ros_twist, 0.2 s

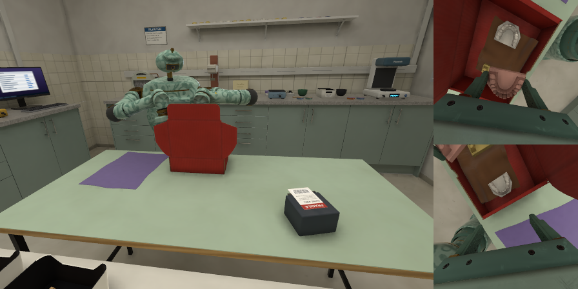R 441 91 135, 6 20 -98, 95 -30 0, 97. L 446 272 134, 0 0 -100, -99 -17 0, 71. Base. Camera 1456 472 487, -93 -12 -35, -13 99 -2

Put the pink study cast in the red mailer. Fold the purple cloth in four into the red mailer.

right_twist: {linear: {x: -0.018, y: -0.230, z: 0.012}, angular: {x: -0.16, y: 0.06, z: -0.63}}
right_gripper: {position: 0.097}
left_twist: {linear: {x: 0.084, y: -0.069, z: -0.059}, angular: {x: 0.00, y: 0.03, z: -0.55}}
left_gripper: {position: 0.065}
cmd_vel: {linear: {x: 0.000, y: 0.000}, angular: {z: 0.00}}
